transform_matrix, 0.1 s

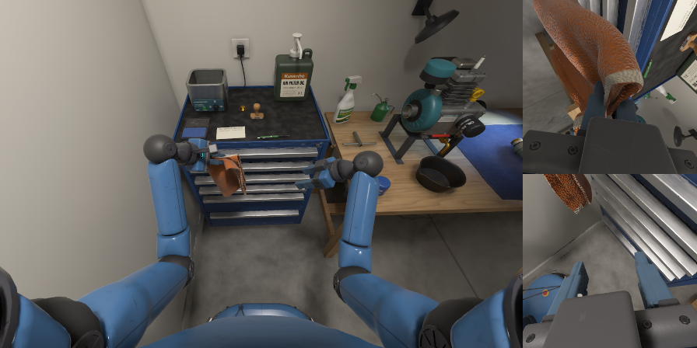R 544 -147 834, 32 63 -71, 89 -45 0, 60. L 580 144 893, 51 -47 -72, 78 -9 62, 14. Base. Head 0 52. Camera 106 1 1416, 62 0 -79, 0 -100 0
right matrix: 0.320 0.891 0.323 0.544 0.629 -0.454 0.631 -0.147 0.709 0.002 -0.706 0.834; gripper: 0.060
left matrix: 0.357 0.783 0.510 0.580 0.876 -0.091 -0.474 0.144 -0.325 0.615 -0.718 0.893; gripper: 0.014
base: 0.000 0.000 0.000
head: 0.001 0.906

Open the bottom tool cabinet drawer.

right matrix: 0.319 0.891 0.324 0.544 0.628 -0.455 0.632 -0.147 0.710 0.002 -0.705 0.834
left matrix: 0.352 0.784 0.512 0.580 0.877 -0.085 -0.473 0.143 -0.327 0.616 -0.717 0.894; gripper: 0.008
base: -0.002 0.006 0.044
head: 0.001 0.905
